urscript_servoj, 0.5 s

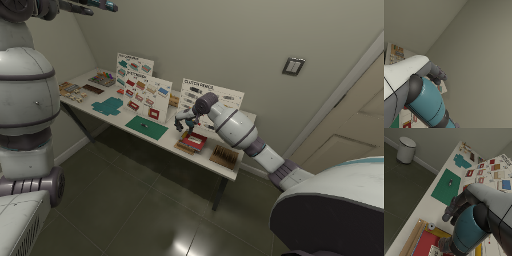R joints 30 34 -21 105 47 -75 -10, 657 -211 132, 1 -1 -100, 80 61 0, 37, tips 21 29 153, 34 84 155, 9 87 155. L joints 63 13 -18 118 26 -89 98, 717 18 692, 47 -83 -30, -86 -51 4, 119, tips 21 14 152, 30 -130 154, 6 -130 154. Torso joints 568. Base. Head -22 46. Camera 103 -30 749, 64 -26 -72, -38 -93 0
servoj([0.5151, 0.5882, -0.3607, 1.8245, 0.8227, -1.3052, -0.1767]) # right
rq_move(176) # right
set_thumb([0.021, 0.029, 0.153]) # right
set_index([0.034, 0.084, 0.155]) # right
set_middle([0.009, 0.087, 0.155]) # right
servoj([1.0962, 0.2345, -0.3168, 2.0643, 0.4526, -1.5551, 1.7182]) # left
rq_move(0) # left
set_thumb([0.021, 0.014, 0.152]) # left
set_index([0.030, -0.130, 0.154]) # left
set_middle([0.006, -0.130, 0.154]) # left
set_torso([0.568])
set_base([0.000, 0.000, 0.0000])
set_head([-0.3864, 0.8032])

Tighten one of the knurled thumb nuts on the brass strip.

servoj([0.6399, 0.6058, -0.4444, 1.6527, 1.1807, -1.3742, -0.7057]) # right
rq_move(210) # right
set_thumb([0.022, 0.036, 0.152]) # right
set_index([0.034, 0.079, 0.154]) # right
set_middle([0.009, 0.081, 0.154]) # right
servoj([1.0960, 0.2348, -0.3161, 2.0644, 0.4537, -1.5549, 1.7178]) # left
set_base([0.000, 0.000, 0.0001])
set_head([-0.3875, 0.8033])
